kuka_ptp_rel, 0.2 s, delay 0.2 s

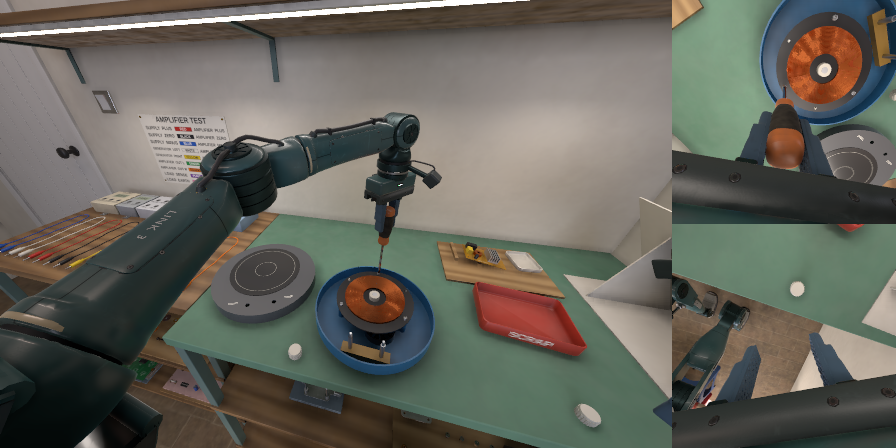R joints 102 73 -89 121 -81 99 10, 367 -310 175, 0 -1 -100, 64 -77 0, 56. L joints 103 10 -93 51 100 -98 -82, 587 85 211, 0 1 -100, -84 54 1, 29. Torso joints 335. Base. Camera 113 32 487, 80 30 -51, 35 -94 0

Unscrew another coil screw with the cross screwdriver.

R: PTP_REL {A1 0.00, A2 -0.04, A3 0.00, A4 -0.05, A5 0.01, A6 0.02, A7 -0.01}
L: PTP_REL {A1 0.65, A2 0.32, A3 -1.34, A4 0.72, A5 1.39, A6 0.63, A7 25.29}
L: GRIP(0.0)
